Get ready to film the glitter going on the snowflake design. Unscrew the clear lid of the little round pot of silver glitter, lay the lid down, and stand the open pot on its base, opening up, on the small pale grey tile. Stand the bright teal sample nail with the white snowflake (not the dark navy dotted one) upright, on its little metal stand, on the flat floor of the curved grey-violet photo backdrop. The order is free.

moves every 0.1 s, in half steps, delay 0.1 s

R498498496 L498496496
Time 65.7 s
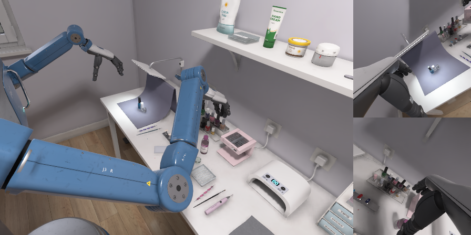C536 R541645456499600500583501556136t521485675i530648677m506649678r482650673l460647646e495619334 L400634541500600499417499444136t521515675i530352677m506351678r482350673l460353646e280621494

Li499500500m500502500
Li497500500m500527498r500515502l500503502
L499498498i494500500m501562479r501559491l502531509
Li493500499m502575446r502583458l509576494
Lm503552440r503567425l510584454
Lm502520460r502528437l506551436
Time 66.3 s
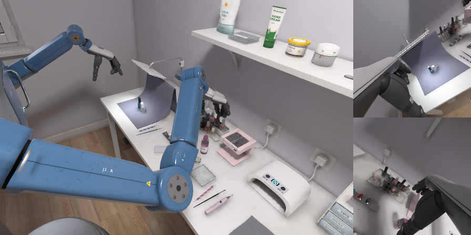C536 R541645456499600499583501556136t521485675i530648677m506649678r482650673l460647646e495619334 L399634541500600499417499444103t521516675i523355677m507428637r484430643l467416648e280621494

Lr501504469l501512453
Lm500501491r501500493l500498480
Lr501500497l501500495
Ri499500500m500497500 Lr500500498l501500497
Ri497500500m500473498r500485502l500497502 Ll501499498
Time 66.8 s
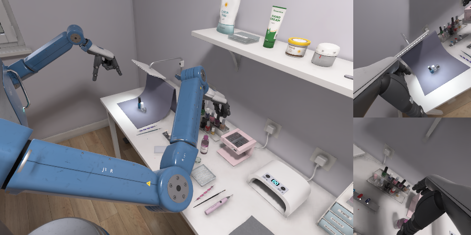C536 R541645456499600499583501556136t521485675i530648677m506648678r482650673l460647646e495619334 L400634541500600499417499444097t521516675i522357678m509438606r486443594l470446587e280621494

Ri494500500m501438479r501441491l502469509
Ri493500499m502425446r502417458l509424494
Rm503448440r503433425l510416454
Rm502480460r502472437l506449436
Rr501496469l501488453
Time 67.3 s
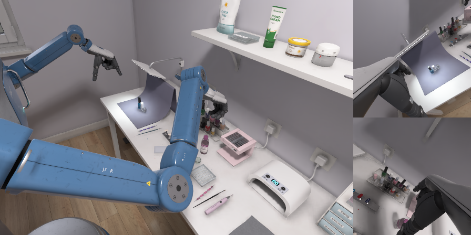C536 R541645456499600499583501556098t521484675i522644678m508564619r485557611l469556619e495619334 L400634541500600499417499444097t521516675i522357678m509438606r486443594l470445585e280621494

Rm500499491r501500493l500502480
Ri500501500r500500497l501502492 Li500499500
R498500468505504502500t500503501i500498500r500500498 L519506488504500505500t500497501i500502500
R491502421513508505500t500505501i500497500 L548520474508502510500t500493501i500506500
R489508385518510508500t500504501i500495500 L568530461512504514500t500490501i500508500
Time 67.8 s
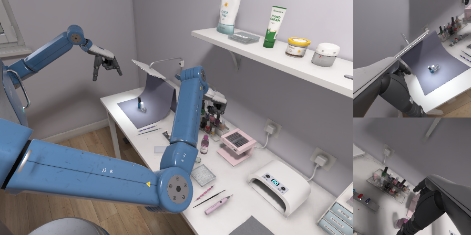C536 R541645452499600502584500554094t522486676i522642678m509562606r486557594l470556585e495622326 L402635540498600501417498444094t522514676i522359678m509438606r486443594l470445585e283620497

R490508376519512509500t500504501i500495500 L573530457515504515500t500490501i500509500
R489510379519512509500t500506500i500495500 L572532459514504514500t500490500i500509500
R488510382517512510500i500495500e474526374 L572536464512504514500t500490500i500510500e590530513
R486510382517512510500t499504500i499495500e471518371 L572536464512504514500t500490500i500510500
R486508382517512510500t499504500i499495500e464512370 L573534461514504514500t500490500i500510500
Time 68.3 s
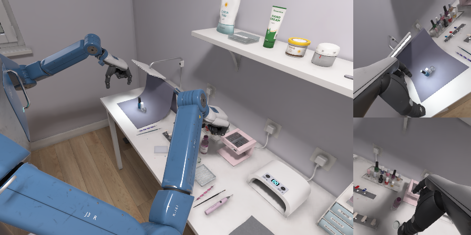C536 R537647422494598520590496544081t522495677i522633678m509562606r486557594l470556585e487631291 L420645531483598512416492446069t522496677i522375678m509438606r486443594l470445585e304625502

R485510381517512510500t500505500i500495500 L572534459514504514500t500489500i500510500
R487508380517512510500i500496500 L574534459514504514500t500490500i500511500
R487510384517512510500t500504500i500496500 L571532462512504512500t500490500i500511500
R488510392516510508500t500504500i500495500 L564530467512504512500t500490500i500511500
R487508401514510507500t500504500i500495500 L557530470511504511500t500490500i500510500
